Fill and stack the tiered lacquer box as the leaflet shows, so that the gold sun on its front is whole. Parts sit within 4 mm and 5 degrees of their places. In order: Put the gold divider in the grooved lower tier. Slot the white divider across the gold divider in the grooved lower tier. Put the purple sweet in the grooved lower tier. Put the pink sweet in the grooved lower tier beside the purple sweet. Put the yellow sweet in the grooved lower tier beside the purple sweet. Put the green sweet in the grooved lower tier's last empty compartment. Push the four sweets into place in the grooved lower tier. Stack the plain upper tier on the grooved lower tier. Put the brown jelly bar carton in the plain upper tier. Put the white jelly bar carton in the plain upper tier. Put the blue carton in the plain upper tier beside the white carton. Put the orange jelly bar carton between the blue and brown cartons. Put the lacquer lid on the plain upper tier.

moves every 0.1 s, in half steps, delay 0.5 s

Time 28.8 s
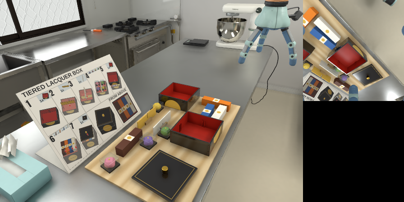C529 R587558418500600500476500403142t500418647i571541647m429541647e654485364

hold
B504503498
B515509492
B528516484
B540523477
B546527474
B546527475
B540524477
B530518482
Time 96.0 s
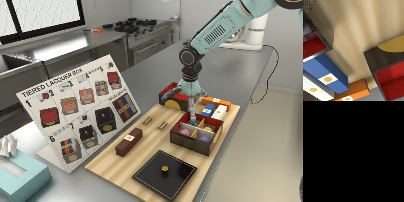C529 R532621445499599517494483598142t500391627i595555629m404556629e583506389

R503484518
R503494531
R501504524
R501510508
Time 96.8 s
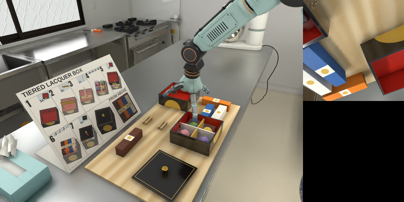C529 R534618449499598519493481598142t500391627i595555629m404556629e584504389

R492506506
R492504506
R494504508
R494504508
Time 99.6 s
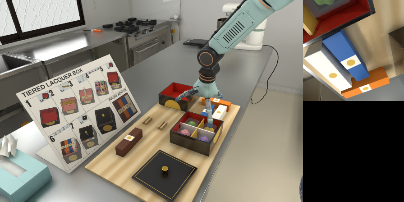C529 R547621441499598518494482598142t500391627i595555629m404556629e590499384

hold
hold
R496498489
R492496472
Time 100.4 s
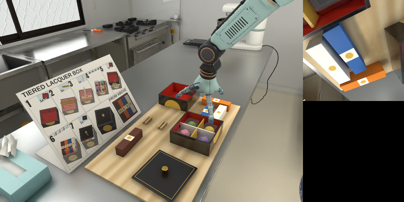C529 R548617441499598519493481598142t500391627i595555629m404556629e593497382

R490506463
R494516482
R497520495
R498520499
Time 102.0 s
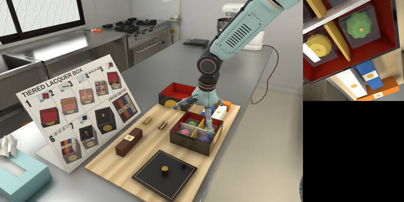C529 R543621426499598517494483598142t500390627i595555629m404556629e591497378

R485484503
R470494501
R476504501
R490512502
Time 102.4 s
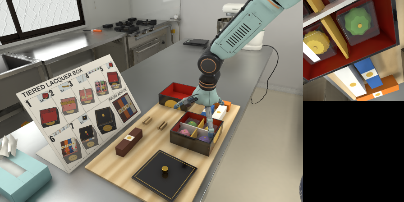C529 R544621427499598517493483598142t500391627i595555629m404556629e591497378

R499514502
R500514500
R497508497
R495506496
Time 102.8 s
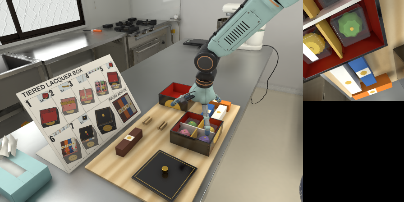C529 R540618427499598519493481598142t500391627i595555629m404556629e591496378

R494506495
R493504496
R493504496
R493504496
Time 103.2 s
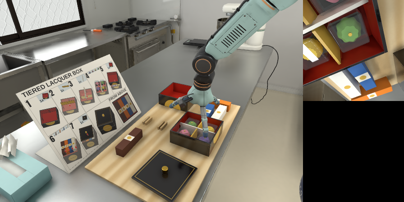C529 R540620428499598519493481598142t500391627i595555629m404556629e589498379

R494504498
R498500499
R498486499
R495470503
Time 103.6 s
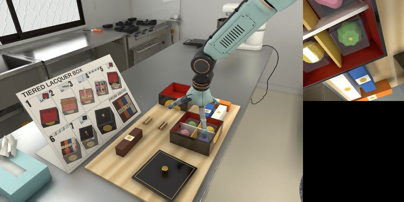C529 R538621427499598518493482598142t500391627i595555629m404556629e589498379

R472470524
R448480543
R436498551500500500500
R442512548
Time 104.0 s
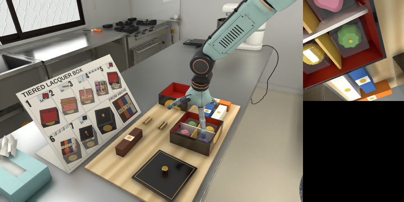C529 R538620426499598518493482598142t500391627i595555629m404556629e588498379

R464520530
R485524511
R499522502
R501518498
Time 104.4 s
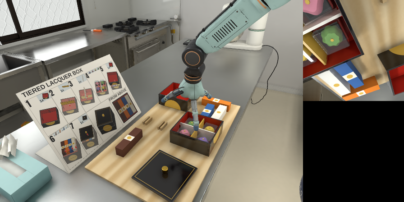C529 R530615432499598519493481598142t500391627i595555629m404556629e587499380

R498510496
R496506492
R496506489
R496506489
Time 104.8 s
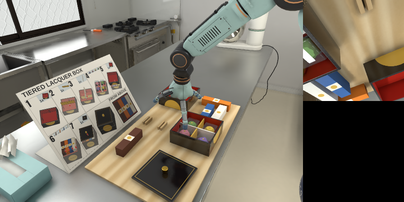C529 R523620438500598519493481598142t500391627i595555629m404556629e580506385

hold
R498502499
R500488500
R500472500
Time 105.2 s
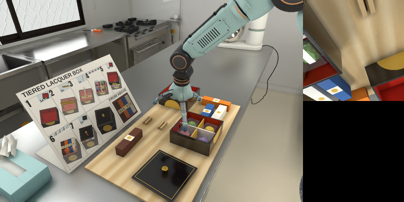C529 R523621437499598518493482598142t500391627i595555629m404556629e579506385

R501460508
R499458520
R497464531
R496472539
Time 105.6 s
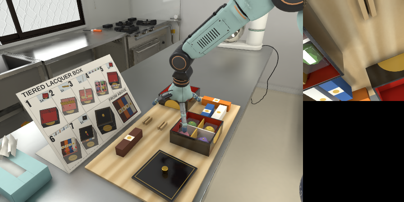C529 R522620436499598518493482598142t500391627i595555629m404556629e579506385

R498484527
hold
hold
hold
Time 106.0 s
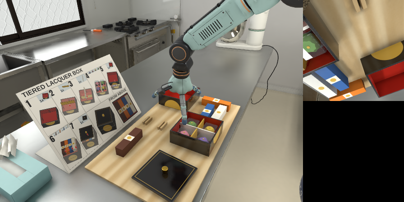C529 R522612439499598519493481598142t500391627i595555629m404556629e582504384

R507502488
R516504474
R526506459
R534508450
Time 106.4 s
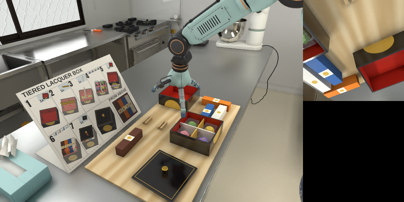C529 R522609443499598519493481598142t500391627i595555629m404556629e582504385

R538510446
R538510446
R535514446
R530518455
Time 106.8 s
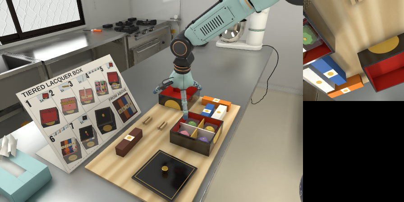C529 R524610439499598519493481598142t500391627i595555629m404556629e583503384

R517524473
R508528491
R501526498
R500520500
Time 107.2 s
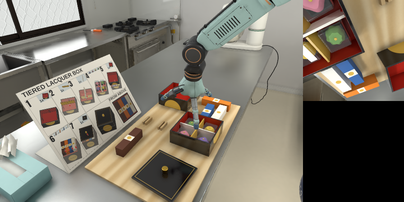C529 R532612427499598520493480598142t500391627i595555629m404556629e589498378

R500518500
R500518500
R504512498
R508508496
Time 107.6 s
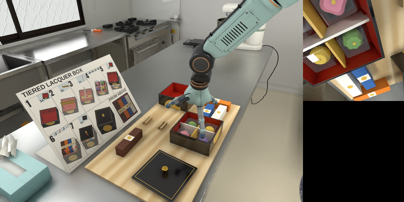C529 R536618422499598519493481598142t500391627i595555629m404556629e590497376

R509506495
R509506495
R509506495
R511504496
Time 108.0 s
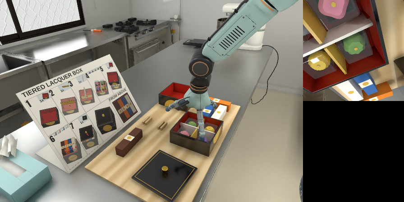C529 R536621422499598518493482598142t500391627i595555629m404556629e588498377

R512504495
R511504496
R507504498
R503502500
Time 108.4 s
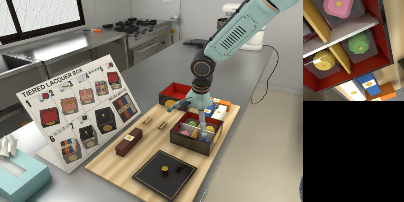C529 R537621421499599517493483598142t500391627i595555629m404556629e589498377

R503492500
R503480503
R501482517
R501494530
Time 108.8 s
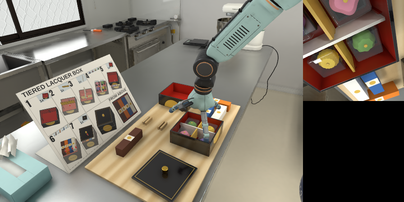C529 R539621420499599517494483598142t500391627i595555629m404556629e590497376

R501506524
R499510510
R500514503
R500514500
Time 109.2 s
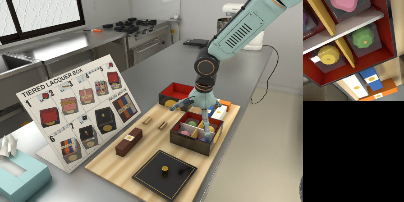C529 R539618420499598519493481598142t500391627i595555629m404556629e591496375

R497508503
R493506505
R492504506
R492504506
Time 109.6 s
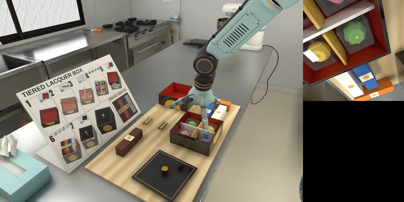C529 R539620424499598519493481598142t500391627i595555629m404556629e590497377

R492504506
R493504505
R495504503
R497500503
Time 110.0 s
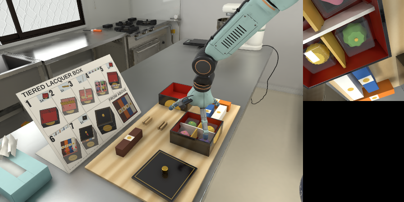C529 R539621425499598518493482598142t500391627i595555629m404556629e589498378

R499486502
R499470502
R499460510
R499458520
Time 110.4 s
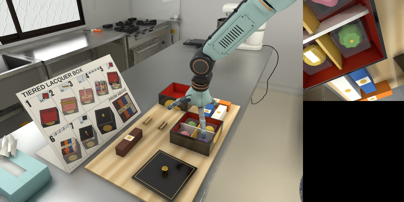C529 R537621426499598517493483598142t500391627i595555629m404556629e588498379

R497464531
R496472539
R498486527
hold
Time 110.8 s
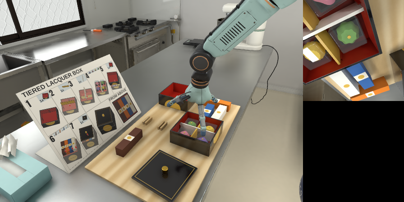C529 R537617426499598519493481598142t500391627i595555629m404556629e590497378

hold
hold
R514504512
R530510523
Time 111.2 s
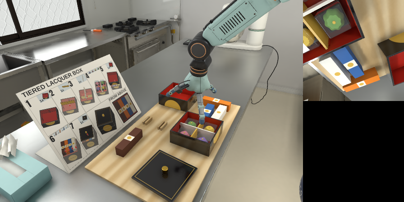C529 R537609433499598519493481598142t500391627i595555629m404556629e592496378

R544518532
R550524537
R535530527
R515534513
